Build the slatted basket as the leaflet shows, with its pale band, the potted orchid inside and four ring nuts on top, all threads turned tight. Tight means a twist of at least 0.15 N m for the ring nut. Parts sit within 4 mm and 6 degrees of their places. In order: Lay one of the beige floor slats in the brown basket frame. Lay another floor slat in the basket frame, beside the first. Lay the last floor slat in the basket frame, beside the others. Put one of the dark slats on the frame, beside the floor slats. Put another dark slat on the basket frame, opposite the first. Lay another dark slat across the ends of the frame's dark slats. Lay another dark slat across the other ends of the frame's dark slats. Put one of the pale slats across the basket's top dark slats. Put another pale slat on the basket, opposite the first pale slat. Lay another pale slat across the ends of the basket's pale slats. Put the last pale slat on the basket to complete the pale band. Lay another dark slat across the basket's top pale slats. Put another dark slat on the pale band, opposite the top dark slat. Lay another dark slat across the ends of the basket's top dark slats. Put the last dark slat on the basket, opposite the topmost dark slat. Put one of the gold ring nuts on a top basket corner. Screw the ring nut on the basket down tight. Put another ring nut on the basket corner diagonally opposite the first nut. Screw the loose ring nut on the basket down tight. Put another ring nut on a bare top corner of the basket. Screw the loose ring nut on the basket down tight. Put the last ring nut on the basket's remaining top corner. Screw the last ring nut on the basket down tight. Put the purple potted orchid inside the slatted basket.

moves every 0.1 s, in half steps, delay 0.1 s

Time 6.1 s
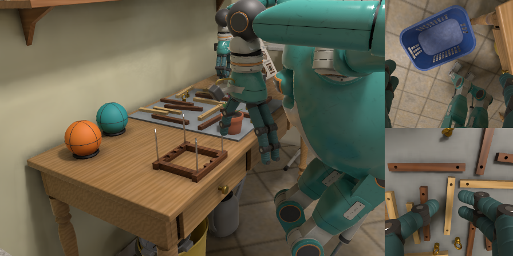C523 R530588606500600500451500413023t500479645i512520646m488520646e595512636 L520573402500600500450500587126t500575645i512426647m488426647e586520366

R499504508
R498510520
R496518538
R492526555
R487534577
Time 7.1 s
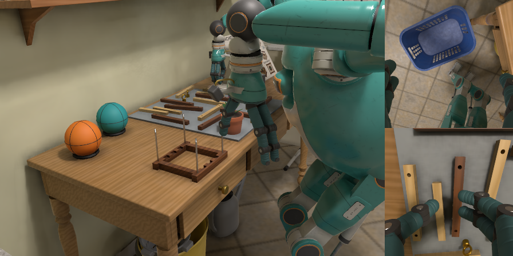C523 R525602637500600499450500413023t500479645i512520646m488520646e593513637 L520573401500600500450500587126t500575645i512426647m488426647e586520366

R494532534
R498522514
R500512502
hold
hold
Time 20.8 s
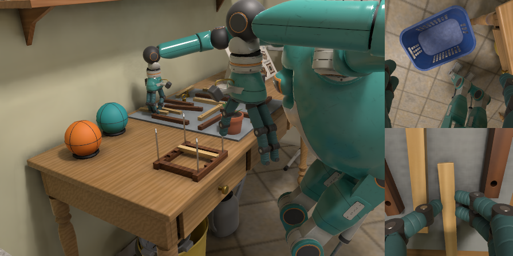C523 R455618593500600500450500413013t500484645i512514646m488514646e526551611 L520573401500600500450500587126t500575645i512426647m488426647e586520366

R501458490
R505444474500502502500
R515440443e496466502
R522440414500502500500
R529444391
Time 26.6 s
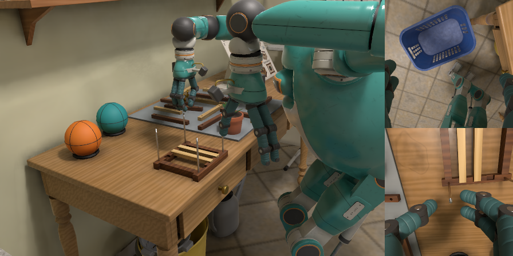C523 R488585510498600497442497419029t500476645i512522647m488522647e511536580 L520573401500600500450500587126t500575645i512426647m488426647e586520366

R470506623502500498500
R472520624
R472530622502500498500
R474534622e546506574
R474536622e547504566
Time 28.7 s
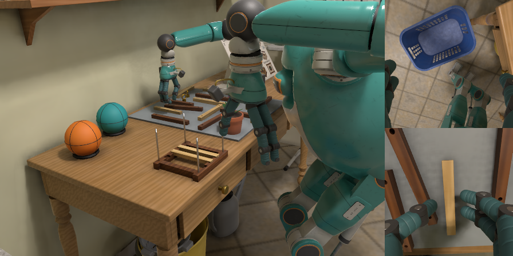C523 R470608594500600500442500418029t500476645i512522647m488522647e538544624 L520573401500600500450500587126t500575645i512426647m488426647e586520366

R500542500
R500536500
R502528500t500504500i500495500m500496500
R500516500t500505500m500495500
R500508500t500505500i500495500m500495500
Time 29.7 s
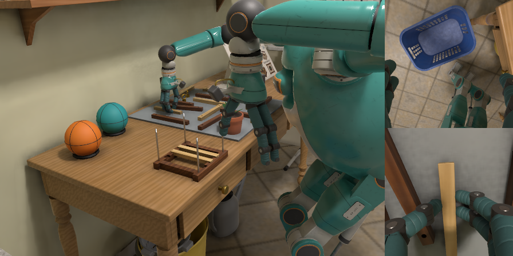C523 R470619594500600500442500419015t500483646i512515647m488516647e538548623 L520573401500600500450500587126t500575645i512426647m488426647e586520366

R500492500t500514493i500490495m500490495
R500478500t500515493i500488495m500488495
R499460492m500489496
R497448475
R494450443
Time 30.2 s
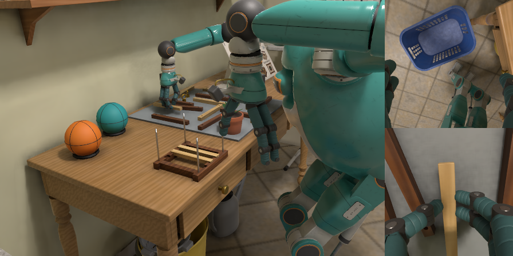C523 R470613593500600500442500419013t500485645i512515646m488515646e538546623 L520573401500600500450500587126t500575645i512426647m488426647e586520366

R492462411
R489470384e449492450
R489474372
R491478368
R491480368
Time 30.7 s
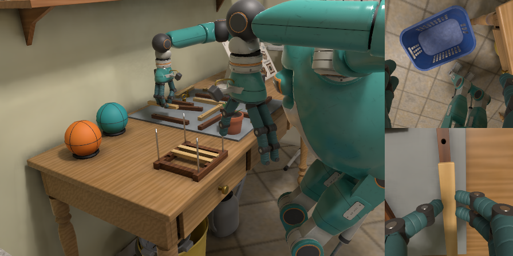C523 R467603565500600500442500418013t500485645i512515646m488515646e527544613 L520573401500600500450500587126t500575645i512426647m488426647e586520366

R491478368500498502500
R493478368e452492410
R497480367e457488404
R501480367498498500500e463490401
R511484368498496500500e471494402
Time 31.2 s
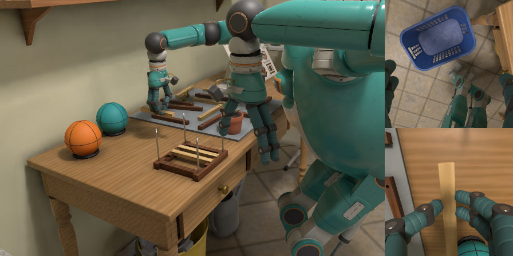C523 R466598529500600500443500418013t500485645i512515646m488515646e514543590 L520573401500600500450500587126t500575645i512426647m488426647e586520366

R523484372500494502500e479492403
R542492376500494502500e488496414
R556500382
R567518389498498500500
R571530393
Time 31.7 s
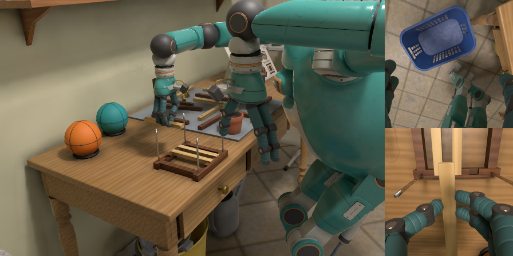C523 R476596496500600500446500416013t500485645i512515646m488515646e509542565 L520573401500600500450500587126t500575645i512426647m488426647e586520366

R564544403500502500500
R552552413500506500500
R536556436e510526445
R521554458498504502500e510522465
R510540481498502502500
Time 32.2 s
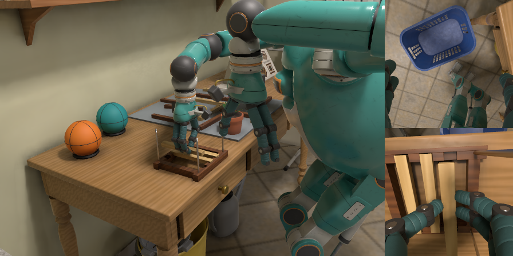C523 R490609473500600501444501417013t500485645i512515646m488515646e510549546 L520573401500600500450500587126t500575645i512426647m488426647e586520366

R505526494
R500516500
hold
hold
hold
R502500502
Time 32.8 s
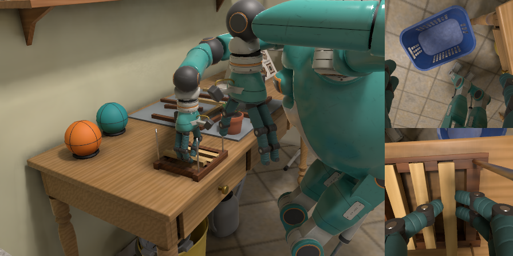C523 R490614472500600500443500418013t500485645i512515646m488515646e511552543 L520573401500600500450500587126t500575645i512426647m488426647e586519366

R502504502498500502500
R502508502
R502512502
R500512500
R500512500
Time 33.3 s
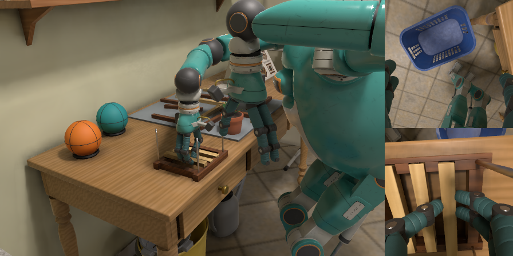C523 R491616472499600499443498418013t500485645i512515646m488515646e511553545 L520573401500600500450500587126t500575645i512426647m488426647e586519366

R500510500
R500508500
hold
R500500500
hold
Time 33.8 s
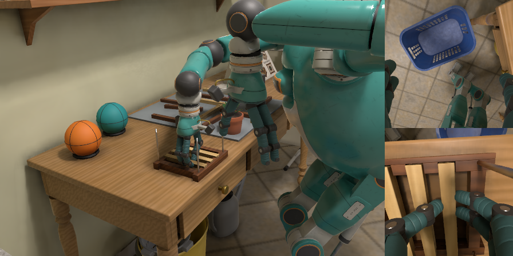C523 R491618472499600499443498418013t500485645i512515646m488515646e512554544 L520573401500600500450500587126t500575645i512426647m488426647e586519366

Rt500511496i500490497m500491497
Rt500504499i500496499m500496499
Rt500499500i500501500m500501500
Rt500498500i500502500m500502500
Rt500498500i500502500m500502500
Rt500498500
hold
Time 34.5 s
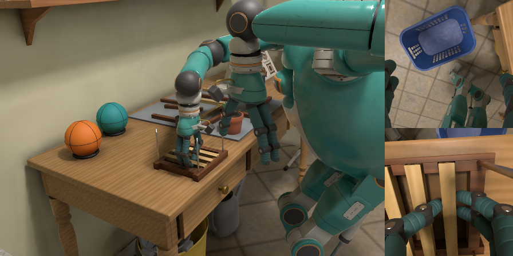C523 R491618472499600499443498418017t500483645i512517647m488517647e512554544 L520573401500600500450500587126t500575645i512426647m488426647e586519366

Rt500498500
Rt500496500i500502500m500502500
R500492500t500492501i500505500m500505500
R500480502t500491501
R501460508t500492501
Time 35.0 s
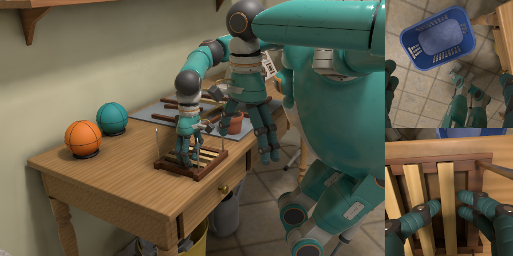C523 R491617472499600499443498418024t500479645i512520647m488520647e511554544 L520573401500600500450500587126t500575645i512426647m488426647e586519366

R500444520500502500500t500494501
R499430544t500499500
R500422568500504498500t500502500
R500418591500506498500t500503500e490454589
R498420602
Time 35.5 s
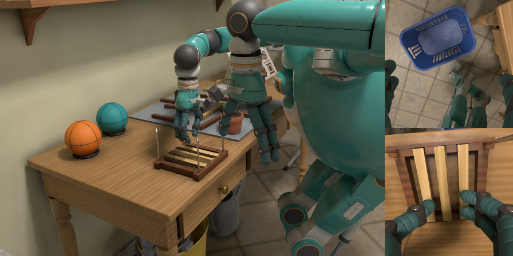C523 R491599484499600499442498419031t500474646i512522647m488522647e509547555 L520573401500600500450500587126t500575645i512426647m488426647e586519366

R491428610502502498500
R485442615502502498500t500501500
R476466624
R471492628
R469516627500498498500e535504599
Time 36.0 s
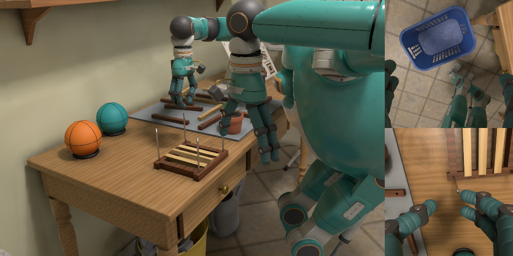C523 R488585511498600499440498420029t500476646i512522647m488523647e511538582 L520573401500600500450500587126t500575645i512426647m488426647e586520366

R468534623502496498500
R468546621502496498500
R468554619502496498500
R469554611
R472552601500498500500
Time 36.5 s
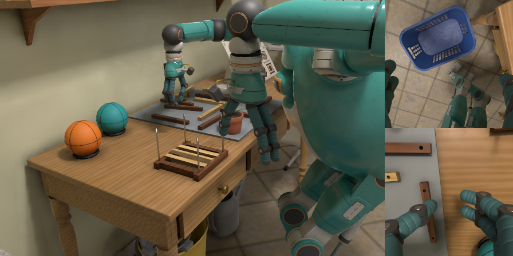C523 R479595548500600500443500418029t500476646i512522647m488523647e522542606 L520573401500600500450500587126t500575645i512426647m488426647e586520366

R478546584500496500500
R483540562
R489532539
R496524518502500500500e504502504
R499514506
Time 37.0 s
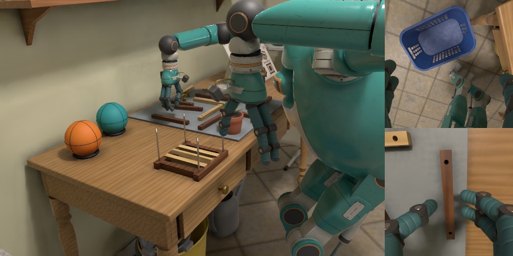C523 R474606565500600499444500417029t500476646i512522647m488523647e530547615 L520573401500600500450500587126t500575645i512426647m488426647e586520366

hold
hold
R500514500
R500528500
R502538500
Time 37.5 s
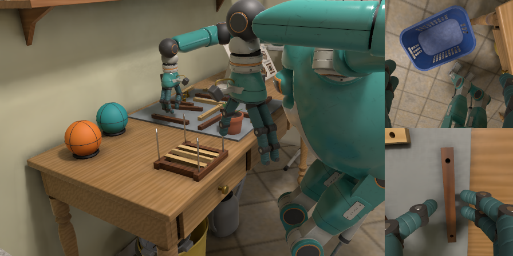C523 R474609566500600500444500417029t500476646i512522647m488523647e530547615 L520573401500600500450500587126t500575645i512426647m488426647e586520366

R500540500
R500534500
R500524500t500504500i500495500m500495500
R500514500t500505500i500494500
R500508500t500505500i500494500m500495500
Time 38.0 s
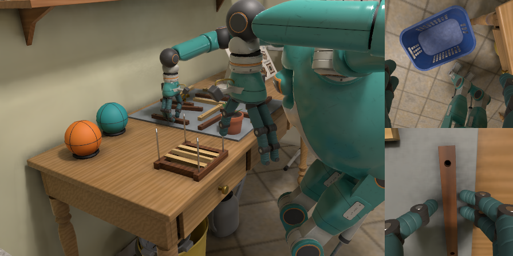C523 R474618566500600500444500417025t500478646i512520647m488520647e530551615 L520573401500600500450500587126t500575645i512426647m488426647e586520366

R500504500t500505500i500494500m500494500
Rt500505500i500494500m500495500
Rt500503500i500499500m500494500
Rt500505498i500495498m500496498
R500500500t500514494i500489495m500490496
R500490500t500522489i500482492m500484492
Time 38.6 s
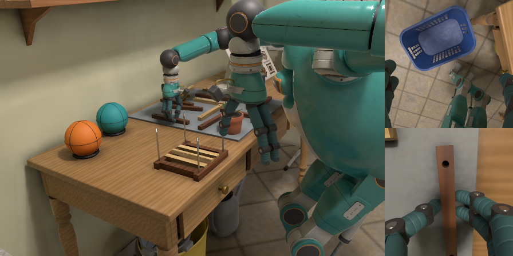C523 R474618566500600500444500417015t500483646i512515647m488515647e530552615 L520573401500600500450500587126t500575645i512426647m488426647e586520366

R500478498t500523488i500481492m500483492
R503458492m500482492
R508442483t500522489
R523440454500502500500
R539448424i500481492e480476480
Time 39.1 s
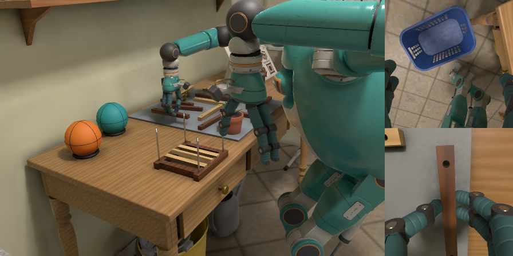C523 R475610564500600500444500417012t500485645i512514647m488514646e529549615 L520573401500600500450500587126t500575645i512426647m488426647e586520366

R550454401
R555456390
R558456384
R557458386
R559460386e458482425
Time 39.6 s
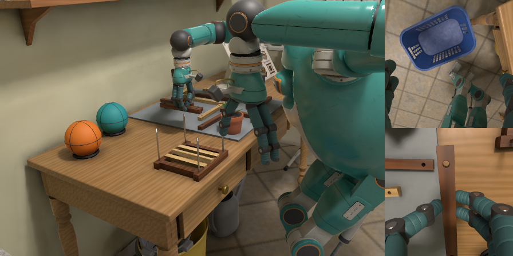C523 R486599541500600500443500418012t500485645i512514647m488514646e521544605 L520573401500600500450500587126t500575645i512426647m488426647e586520366

R559460386e461478417
R555462390498500500500e466480412
R550466399
R542478416
R532486433
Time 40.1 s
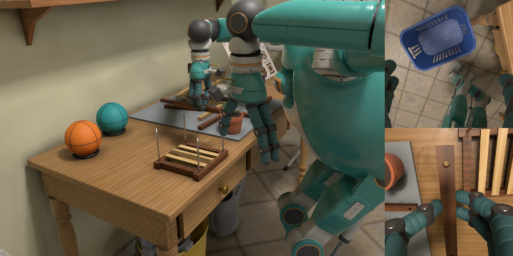C523 R503587508500600500444500417012t500485645i512514647m488514646e511539582 L520573401500600500450500587126t500575645i512426647m488426647e586520366

R521500458
R510510479
R503510492
hold
hold
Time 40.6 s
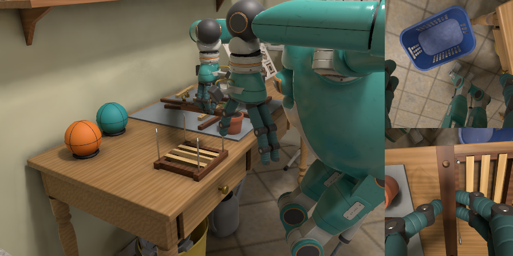C523 R508587498500600500443500418012t500485645i512514647m488514646e509539572 L520573401500600500450500587126t500575645i512426647m488426647e586520366

hold
R498500496
R495502493500500502500
R493502491498498502500
R493500491
R493500491
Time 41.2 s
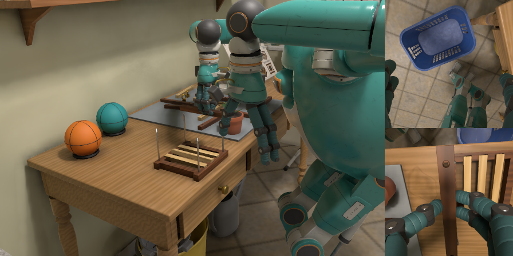C523 R507587497499600500444499417012t500485645i512514647m488514646e509540571 L520573401500600500450500587126t500575645i512426647m488426647e586520366

R495502493500500502500
R494504495
R496506498
R500510500
R502512500
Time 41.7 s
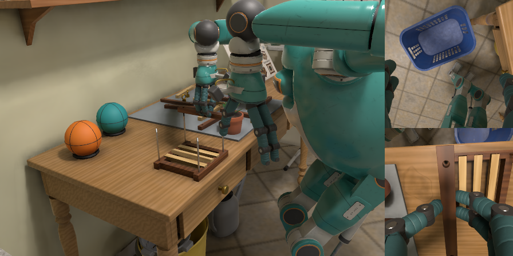C523 R506588495499600499444498417012t500485645i512514647m488514646e509540570 L520573401500600500450500587126t500575645i512426647m488426647e586520366

R500510500
R500510500
R500512500
R500512500
R500510500
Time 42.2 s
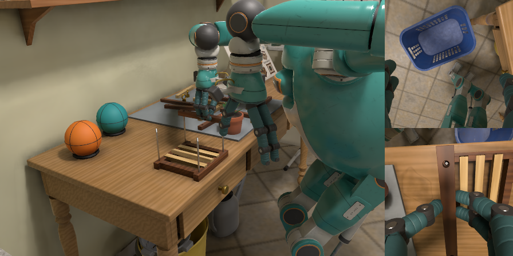C523 R506591495499600499444498417012t500485645i512514647m488514646e509542570 L520573401500600500450500587126t500575645i512426647m488426647e586520366

R500508500
hold
hold
hold
R500506500
R500514500
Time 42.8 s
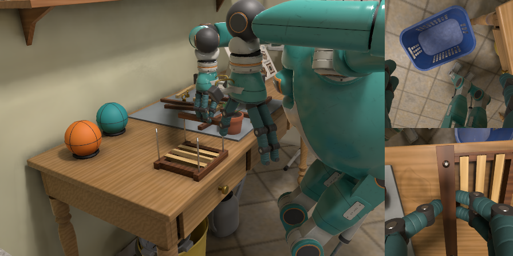C523 R506593495499600499444498417012t500485645i512514647m488514646e509543570 L520573401500600500450500587126t500575645i512426647m488426647e586520366

R502526500
R500540500
R500554500
R500564500
R500562500
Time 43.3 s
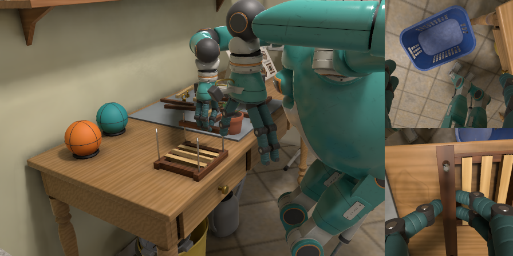C523 R506602495499600499444498417012t500485645i512514647m488514646e509548570 L520573401500600500450500587126t500575645i512426647m488426647e586520366

R500554500e504524502
R502542500
R502528500t500516493i500485494m500486494
R500516500t500506498i500495498m500495498
R500508500t500499500i500501500m500501500
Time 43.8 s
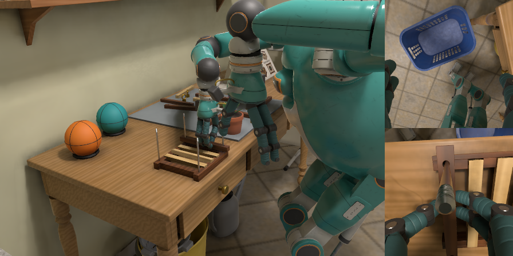C523 R506615495499600499444498417012t500485645i512514647m488514646e510555570 L520573401500600500450500587126t500575645i512426647m488426647e586520366

Rt500498500i500502500m500502500
Rt500497500i500503500m500503500
Rt500496500i500504500m500504500
Rt500494500i500506500m500506500
Rt500496500
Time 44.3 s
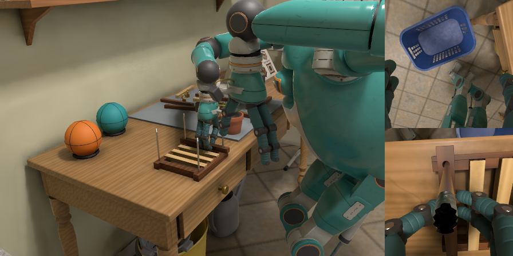C523 R506616495499600499444498417020t500481645i512518647m488518647e510555570 L520573401500600500450500587126t500575645i512426647m488426647e586520366

hold
R500498500
R500490500
R500478504500498500500
R498462516
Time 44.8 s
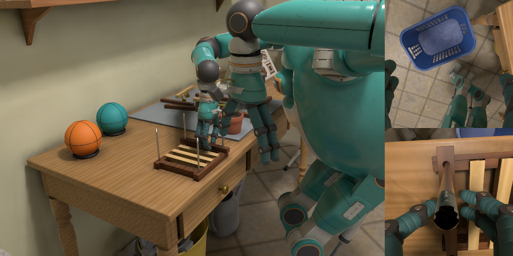C523 R506615495499600499444498417028t500477645i512522647m488522647e510555570 L520573401500600500450500587126t500575645i512426647m488426647e586520366

R498452536500496500500
R496456572500492500500
R498466600500490498500
R500474621500490498500
R501478629500492498500
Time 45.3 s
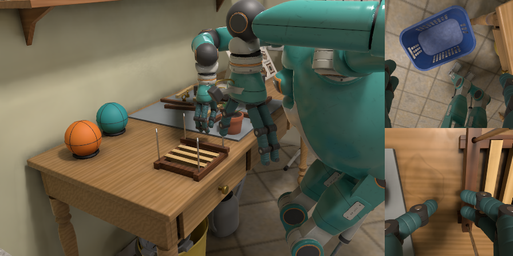C523 R505604509499600498449498414028t500477645i512522647m488523647e512549585 L520573401500600500450500587126t500575645i512426647m488426647e586520366

R505484633e562472624
R509488632502498498500e573468617
R513492632
R515496633
R517502633500504498500
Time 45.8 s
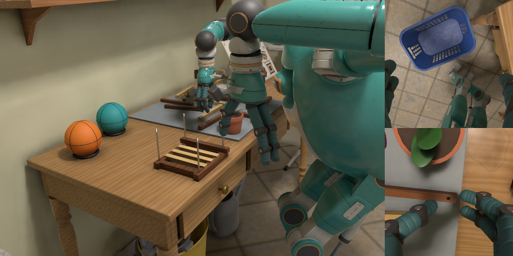C523 R507600545499600499452498412028t500477645i512522647m488523647e531542617 L520573401500600500450500587126t500575645i512426647m488426647e586520366

R519504633
R519504631502504500500
R521504631502504500500
R521506631502506498500
R521506633
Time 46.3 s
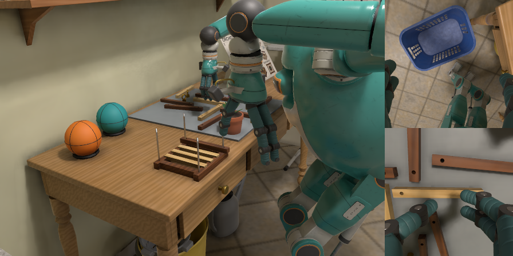C523 R513601581499600499450498414028t500477645i512522647m488523647e562532637 L520573401500600500450500587126t500575645i512426647m488426647e586520366

R521508633502504500500
R521508631502504500500
R520508625502504498500
R519508613500504498500
R516512592500504500500
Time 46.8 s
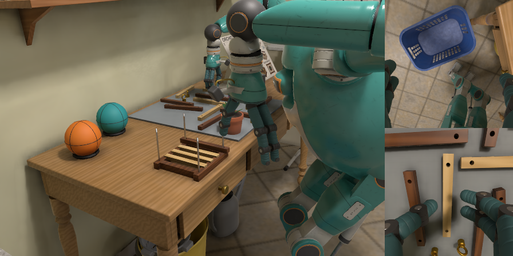C523 R518603616500600500446500416028t500477645i512522647m488523647e585519639 L520573401500600500450500587126t500575645i512426647m488426647e586520366

R512514570
R507516543502502500500
R504516521
R501510508
hold
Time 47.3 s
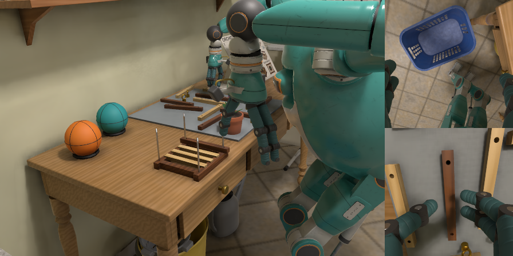C523 R521607632500600500444499417028t500477645i512522647m488523647e588517638 L520573401500600500450500587126t500575645i512426647m488426647e586520366

hold
R500502498
R496514498
R494526497
R496536498
R498540500
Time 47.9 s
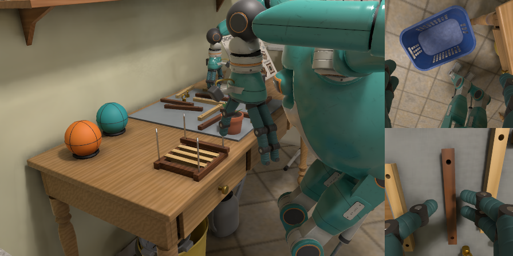C523 R520610632500600500444500417028t500477645i512522647m488523647e587518639 L520573401500600500450500587126t500575645i512426647m488426647e586520366

R500536500
R500526500t500504500i500495500m500496500
R500516500i500494500m500495500
R500508500t500504500m500495500
Rt500504500i500494500m500495500
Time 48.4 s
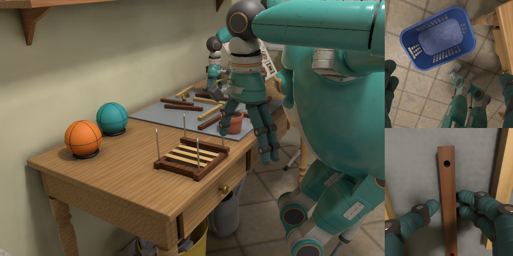C523 R520618632500600500444500417023t500480645i512519647m488520647e584522640 L520573401500600500450500587126t500575645i512426647m488426647e586520366

Rt500504500i500494500m500495500
Rt500504500i500494500m500495500
Rt500499500i500499499m500495500
Rt500506498i500494498m500496499
R500492500t500515494i500488495m500490496
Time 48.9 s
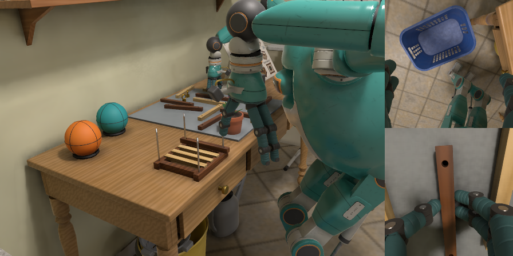C523 R520618632500600500444500417015t500482646i512514648m488514647e584522640 L520573401500600500450500587126t500575645i512426647m488426647e586520366

R500478498t500523489i500482493m500485493
R497460490t500523488i500482492m500483492
R491448475500502500500t500523489i500481492m500483492
R481448441
R474454408500502500500m500482492
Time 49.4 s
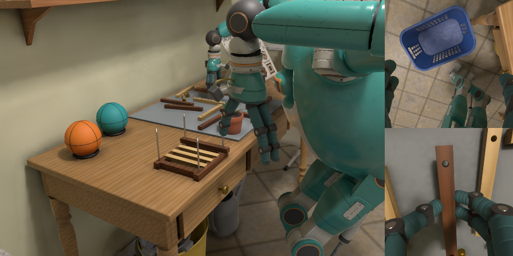C523 R519609628500600500443500418012t500484645i512513647m488513647e586519639 L520573401500600500450500587126t500575645i512426647m488426647e586520366

R469462386500502500500
R466466377e441532501
R465468371498504500500e424536495
R465468369e409536485
R467472371500502498500
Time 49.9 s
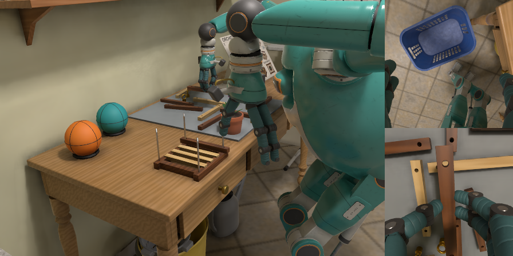C523 R511599597500600500441500419012t500484645i512513647m488513647e573525639 L520573401500600500450500587126t500575645i512426647m488426647e586520366

R467470371500502500500
R467472369500504500500
R469472370
R471472370
R473472370e399506412
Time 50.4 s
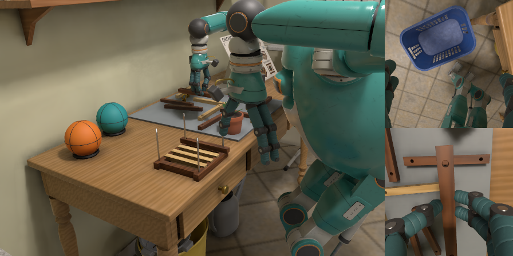C523 R503592565500600501440501420012t500484645i512513647m488513647e543535627 L520573401500600500450500587126t500575645i512426647m488426647e586520366

R475474368498502502500e409498403
R479474369e418496394
R481476369500498500500e426496387
R483478369e437492380
R483484365500498502500e450492377
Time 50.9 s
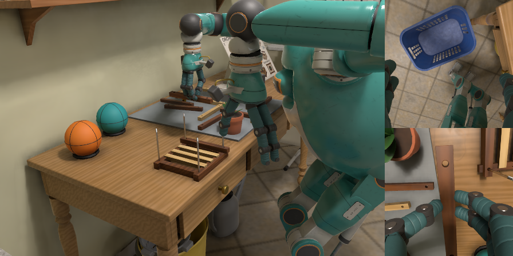C523 R496584526501600501440501420012t500484645i512513647m488513647e519536600 L520573401500600500450500587126t500575645i512426647m488426647e586520366

R485488365498498502500e462492377
R485494365498496502500e472496372
R483500367500496502500e485496371
R482504373500496502500e496494375
R485508384498496502500
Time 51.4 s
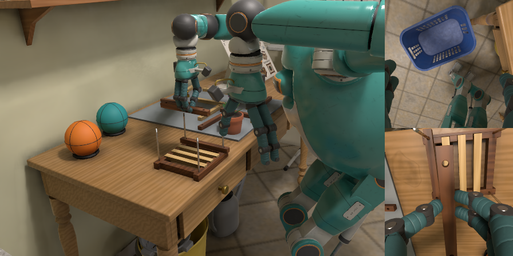C523 R491582490501600501442501419012t500484645i512513647m488513647e509534565 L520573401500600500450500587126t500575645i512426647m488426647e586520366

R487512404498496502500
R488514426
R491516455498498502500
R495516477
R497512492
